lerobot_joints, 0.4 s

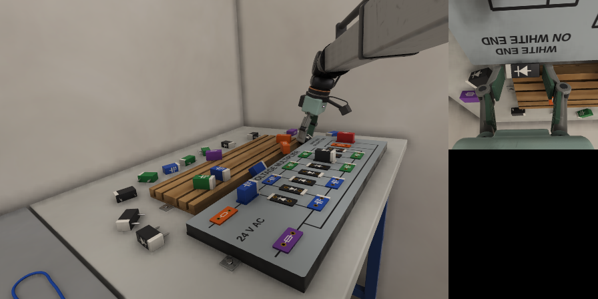R joints 59 83 236 236 14 -75 119, 593 -790 32, 27 0 -96, 1 100 0, 56. Torso joints 702. Base. Camera 279 -12 256, 63 -72 -30, -77 -63 -9
{"j1.pos": 58.6, "j2.pos": 82.9, "j3.pos": 235.8, "j4.pos": 235.8, "j5.pos": 13.8, "j6.pos": -74.9, "j7.pos": 119.2, "grip.pos": 58, "t1.pos": 701.6, "forward.pos": 0.0, "left.pos": 0.0, "turn_left.pos": 0.0}

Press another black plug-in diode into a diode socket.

{"j1.pos": 58.7, "j2.pos": 82.9, "j3.pos": 235.9, "j4.pos": 235.9, "j5.pos": 13.8, "j6.pos": -74.9, "j7.pos": 119.2, "grip.pos": 31, "t1.pos": 701.6, "forward.pos": 0.0, "left.pos": 0.0, "turn_left.pos": 0.0}
